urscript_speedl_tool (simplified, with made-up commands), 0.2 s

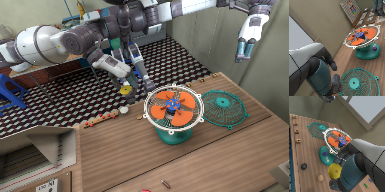R -140 427 450, 0 100 0, 91 0 -41, 48, tips 22 22 153, 34 91 154, 9 91 154. L 343 392 515, -7 99 -16, 42 17 89, 4, tips 24 -41 133, 26 -76 136, 9 -54 92. Base. Camera 1454, -10 73 67, 99 13 0

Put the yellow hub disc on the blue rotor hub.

right: speedl(in_tool([0.006, 0.176, -0.112, 0.02, -0.03, -0.05]), a=5)
right: rq_move(183)
right: set_thumb([0.000, 0.000, 0.000])
right: set_index([0.000, 0.000, 0.000])
right: set_middle([0.000, 0.000, 0.000])
left: speedl(in_tool([0.000, 0.000, 0.000, 0.00, 0.00, 0.00]), a=5)
left: rq_move(246)
left: set_thumb([0.000, 0.000, 0.000])
left: set_index([0.000, 0.000, 0.000])
left: set_middle([0.000, 0.000, 0.000])
set_base([0.000, 0.000, 0.00])
